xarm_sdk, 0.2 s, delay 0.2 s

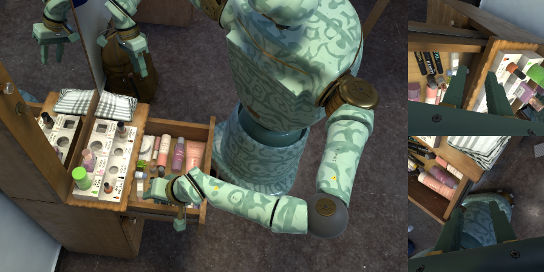R 401 -314 255, 4 38 -92, -4 -92 -39, 36. L 621 40 199, 30 -48 -82, 62 -55 55, 27. Base. Camera 801 358 1133, -39 -35 -85, -75 65 8
right.set_servo_cartesian([400.9, -314.3, 254.9, -157.3, -0.9, -3.1])
right.set_gripper_position(280)
left.set_servo_cartesian([621.5, 40.2, 198.5, 146.1, 7.8, 43.1])
left.set_gripper_position(209)
base.move(0.0, 0.0, 0.0)

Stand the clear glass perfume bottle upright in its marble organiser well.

right.set_servo_cartesian([407.8, -345.9, 256.0, -155.9, 1.3, -3.9])
left.set_servo_cartesian([588.8, 8.2, 118.7, 146.6, 2.7, 48.1])
